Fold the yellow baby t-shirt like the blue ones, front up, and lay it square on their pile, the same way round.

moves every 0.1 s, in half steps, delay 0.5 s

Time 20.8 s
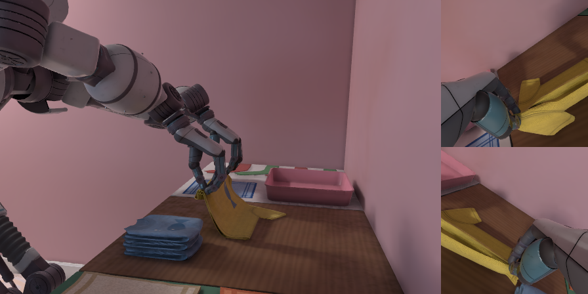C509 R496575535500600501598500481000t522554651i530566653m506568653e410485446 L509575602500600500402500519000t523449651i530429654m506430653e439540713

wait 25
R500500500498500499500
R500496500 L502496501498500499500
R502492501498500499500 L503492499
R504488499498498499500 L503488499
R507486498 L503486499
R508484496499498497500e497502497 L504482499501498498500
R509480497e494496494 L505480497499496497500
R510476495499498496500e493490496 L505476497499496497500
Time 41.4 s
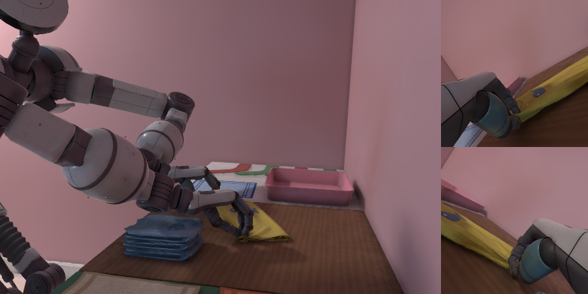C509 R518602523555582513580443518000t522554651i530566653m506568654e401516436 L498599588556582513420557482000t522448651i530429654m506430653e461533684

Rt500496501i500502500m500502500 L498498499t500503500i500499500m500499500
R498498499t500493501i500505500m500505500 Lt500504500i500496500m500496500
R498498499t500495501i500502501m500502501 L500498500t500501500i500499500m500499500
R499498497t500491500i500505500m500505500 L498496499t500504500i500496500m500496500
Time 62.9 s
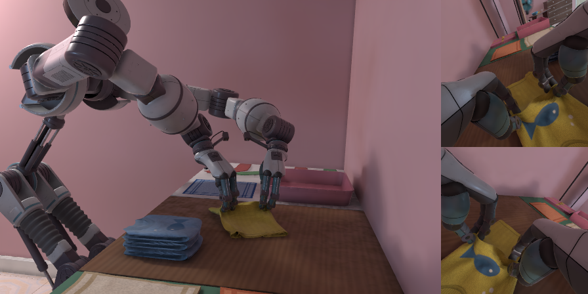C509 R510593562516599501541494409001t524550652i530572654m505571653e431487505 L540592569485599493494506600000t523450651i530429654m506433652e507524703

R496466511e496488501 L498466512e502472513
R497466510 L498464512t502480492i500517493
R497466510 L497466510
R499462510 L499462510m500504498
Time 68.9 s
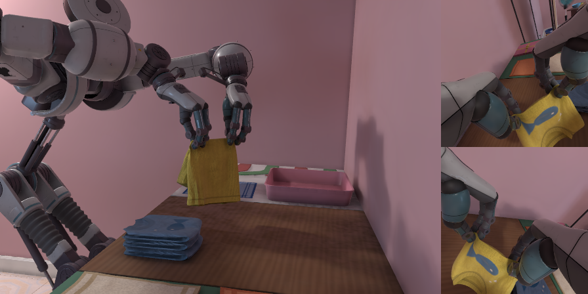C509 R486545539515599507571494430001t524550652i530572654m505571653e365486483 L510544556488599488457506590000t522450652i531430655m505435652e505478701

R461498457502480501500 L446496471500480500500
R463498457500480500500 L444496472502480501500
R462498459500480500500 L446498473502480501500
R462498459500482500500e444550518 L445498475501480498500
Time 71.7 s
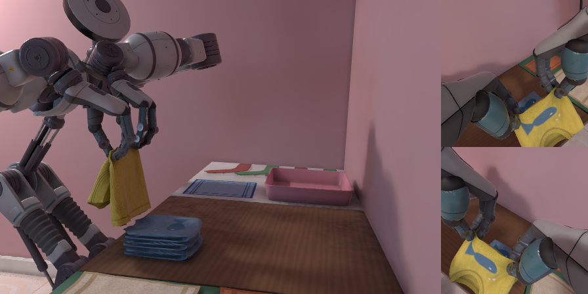C509 R442547497506599516600494498000t525550652i530572654m505570653e308538498 L448545526500599483408506537000t521449651i531430655m505435652e487478641

hold
hold
hold
hold
R500502500 L500500500499500502500
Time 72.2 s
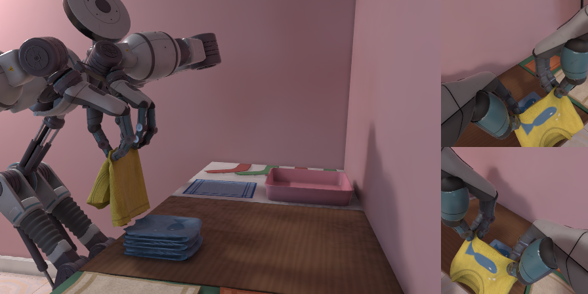C509 R442547497506599516600494498000t525550652i530572654m505570653e308538498 L448545526500599483407506537000t521449651i531430655m505435652e487478641

R498504499 L500502500
R500506500 L500506500
R503510499 L501510498
R503512497 L503514497
R506514495 L506514495e505526497
R508512496 L508512496e507534498
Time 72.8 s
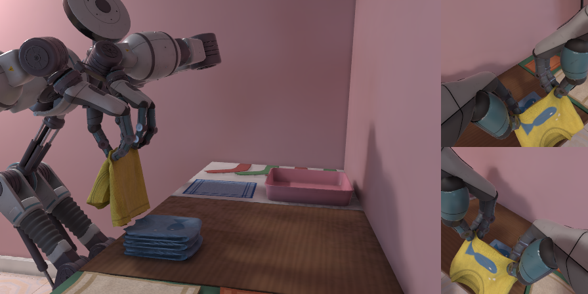C509 R442547497506599516600494498000t525550652i530572654m505570653e308538498 L448545526499599483407506537000t521449651i531430655m505435652e487479641

R510510495 L509512497e507536498
R514506496 L514508496500498500500e509524505
R516504496 L518506495501498503500
R520504496499500504500 L523504494501500504500
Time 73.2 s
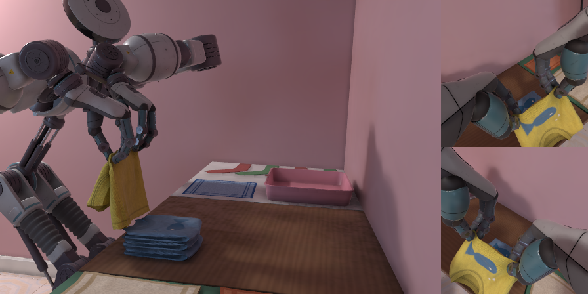C509 R442549496506599516600494498000t525550652i530572654m505570653e308538498 L448547526499599483407506537000t521449651i531430655m505435652e488481640

R525504495501502504500 L525504495501500504500
R527502494500500506500 L526504496500500506500
R528502492500500506500 L529504494500500506500
R527502494502500507500 L530504492500500506500
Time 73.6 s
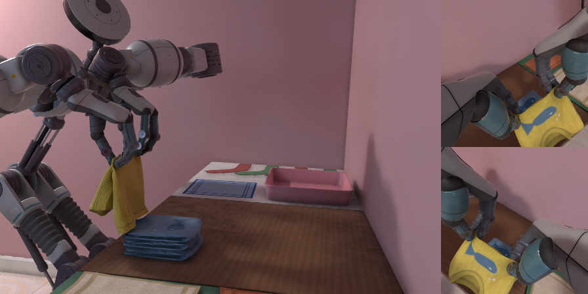C509 R445551496506599516600494498000t525550652i530572654m505570653e310537497 L451549525499599483407505536000t521449651i531430655m505435652e489487641

R527504494502500507500 L529504494502500507500e506506508
R527506494500500506500 L527506494502500507500e507508511
R527508494500500506500 L527508494500500506500e507508511
R526508496500500506500 L526510496500500506500
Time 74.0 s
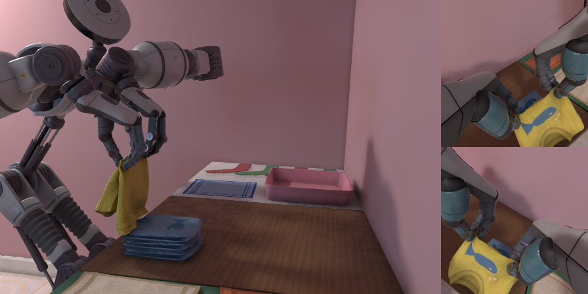C509 R449552494502599516600498497000t525550652i530572654m505570653e315531493 L456550524495599484407501536000t521450651i531430655m505435652e491489643

R526510496502500507500 L528510496500500506500
R527508494502500507500 L527510494501500509500
R526510496502500507500 L525512493501500509500
R525510495500500506500 L525512495500500506500
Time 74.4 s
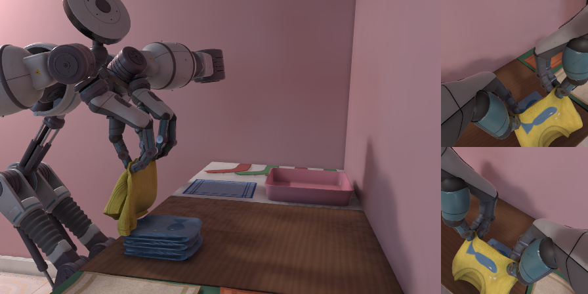C509 R455553493497599517600503497000t525550652i530572654m505570653e321524489 L461551522490598485407496537000t521450651i531430655m505435652e493491645

R523510494501500504500 L522512496500500506500
R521510494501500504500 L522510496500500506500
R520510496500500506500 L520510496502500507500
R520512496502500507500 L520512496502500507500
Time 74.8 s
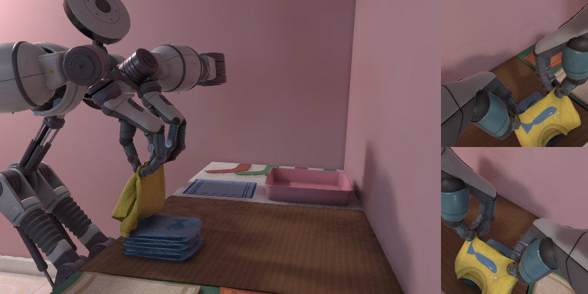C509 R460555492492598518600509497000t525550652i530572654m505570653e328517486 L467553521485598486407491536000t521450651i531430655m505435652e494495647

R520512498502500507500 L518512495500500506500e502508501
R516510496 L518512497501500504500e503504505
R513508498501500504500 L517510499501500504500
R513506498501500504500 L513508498501500504500
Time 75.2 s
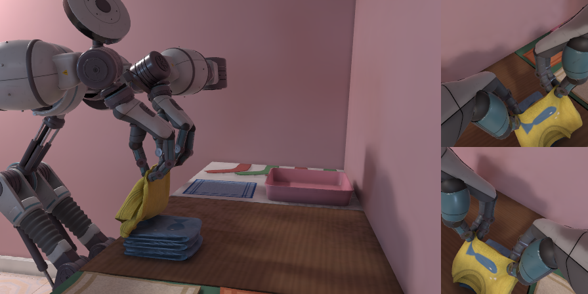C509 R465557491488597519599513497000t525550652i530572654m505570653e334511484 L471556520480597487408486537000t521450651i531430655m505435652e495498648

R511510497501500504500 L511510497501500504500
R509508497 L509506497
R507506498501500503500 L507506498499500502500
R504502499 L504504499
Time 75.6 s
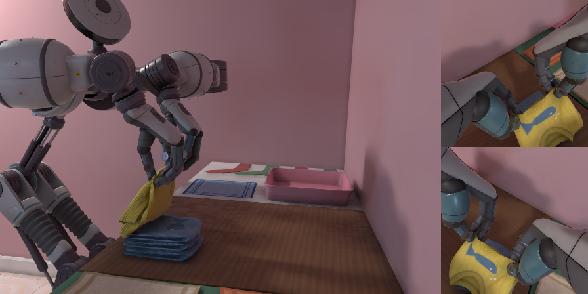C509 R468560490484597520598517498000t525550652i530571654m505569653e339507483 L475558520476596488409482537000t521450651i531430655m505435652e495500649

R504502501499500502500 L504502501501498503500
L502500501
R500500500 L501500498500500500500
hold
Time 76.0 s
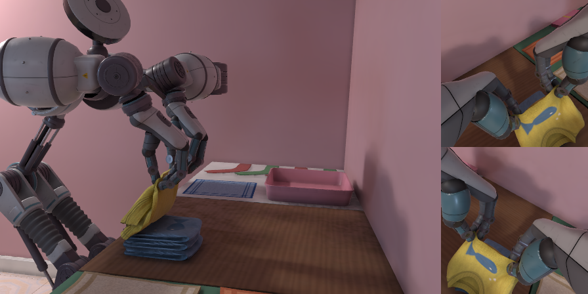C509 R471561490481596521598520498000t525550652i530571654m505569653e342504482 L477560519473596488409479537000t521450651i531430654m505435652e496502649

hold
hold
R503500499 L502500501
R503502499502500501500 L502502501
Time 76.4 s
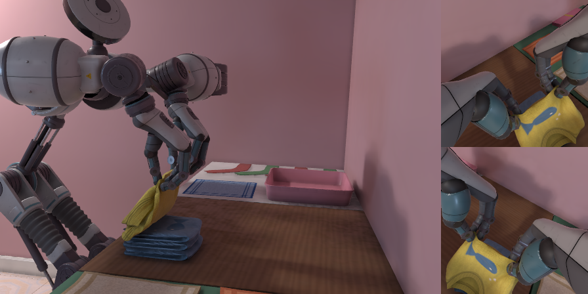C509 R471562490480596521598521498000t525550652i530571654m505569653e343503482 L478560519472595489409478536000t521450651i531430654m505435652e495502649

R504504499501500503500 L504504499502500501500
R507506498501500504500 L507506498501500503500
R511508497501500504500 L511508497501500504500
R511512497501500504500 L513510498501500504500
R513512498501500504500 L513512498501500504500
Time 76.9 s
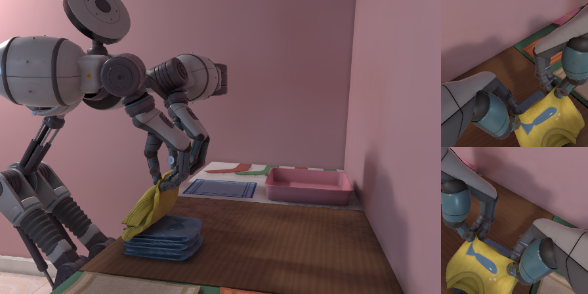C509 R471562490480596521598521498000t525550652i530571654m505569653e344503482 L478560519473596488409478536000t521450651i531430654m505435652e496502649

R515512498501500504500 L513514498500500506500
R516514496500500506500 L516516496502500507500
R518516497502500507500 L518516497502500507500
R518518497502500507500e534490498 L518518495502500507500
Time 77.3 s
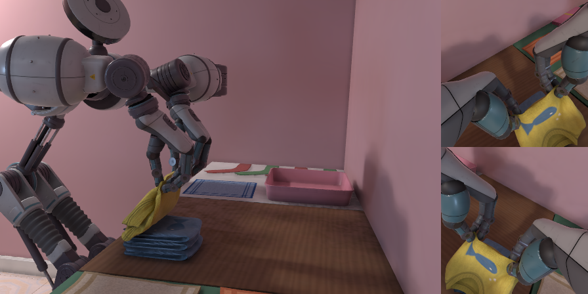C509 R473563489477595522597524498000t525550652i530571654m505569653e347500482 L480562519471595489410476536000t521450651i531430654m505435652e495504648

R518520495502500507500 L518520495500500508500e501512503
R518520495502500507500 L518520495500500508500
R518518495502500507500 L520520498502500507500
R518520497501500509500 L518522497502500507500
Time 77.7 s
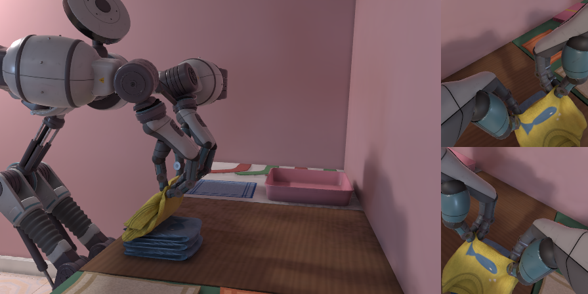C509 R476566489473594522596528498000t525550652i530571654m505569653e353496481 L483565518467594490411472536000t521450651i531430654m505435652e495507648

R518522497500500508500 L518524497501500509500
R518524497500500508500 L516524496501500509500
R516524496501500509500 L516524496501500509500
R513522498502500507500 L514524496500500506500
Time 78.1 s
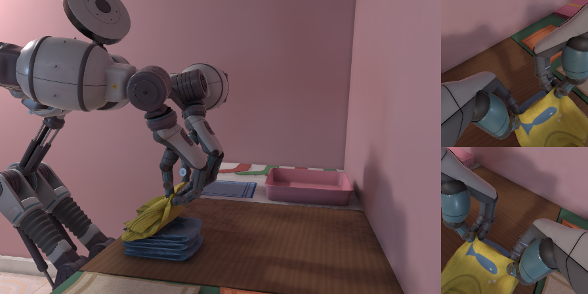C509 R479570488468592524594533498000t525550652i530571654m505569653e361494481 L486569517461592491413467536000t521450651i531430654m505435652e495510648

R511522497502500507500 L514524496500500506500
R511520497500500506500 L511522497500500506500
R511520499500500506500 L509522499502500507500
R509522499501500504500 L511522499
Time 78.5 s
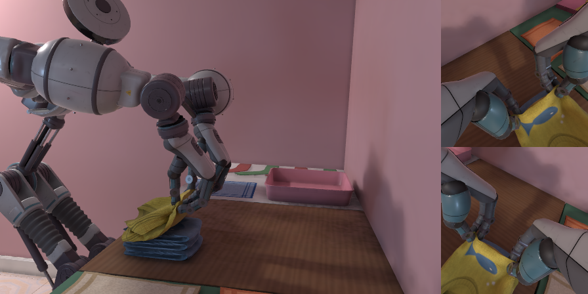C509 R483575488462589524592539499000t525550652i530571654m505569653e370491482 L490574517456589493415461535000t521450651i531430654m505435652e495515647

R507520498501500504500 L509520499501500504500
R507518498501500504500 L507518498501500504500
R507514498501500504500 L507516498501500504500e496504492
R504512499 L506514500
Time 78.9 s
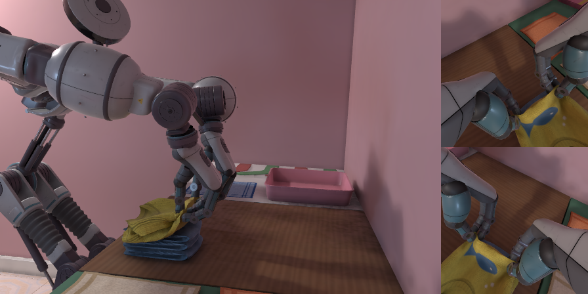C509 R485579487458587525590544499000t525550652i530571654m505569653e377490483 L492578516451587493417456535000t521450651i531430654m505435652e494519646

R503512499501500503500 L504510499501500503500
L500508500
R500504500 L500504500
R500502500
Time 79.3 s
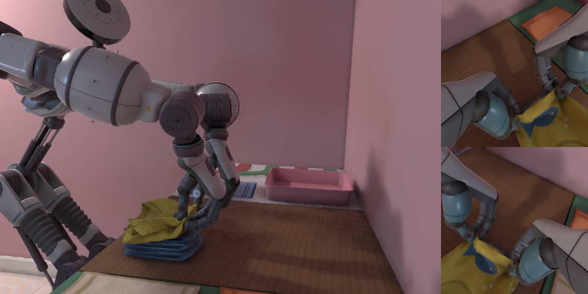C509 R486583487455585526588547499000t525550652i530571654m505569653e381490484 L494582516448585494419453535000t521450651i531430654m505435652e493521645

L500500500
hold
hold
hold
